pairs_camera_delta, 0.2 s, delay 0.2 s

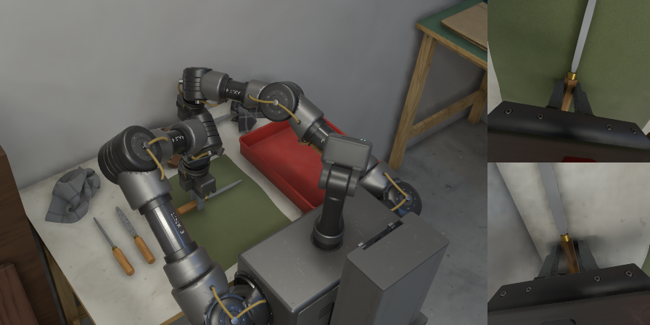R -161 -96 1823, -14 61 78, 58 69 -44, 36. L -125 107 1613, -4 72 69, 60 57 -56, 19. Base. Camera 1212, 3 -72 -69

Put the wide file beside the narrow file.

R: position x=+0 y=+1 z=+1 rotation rx=+0.0 ry=+0.0 rz=-0.1 grip=-36 | L: position x=+0 y=+0 z=+0 grip=+13 | base forward=+0 left=+0 turn_left=+0.0
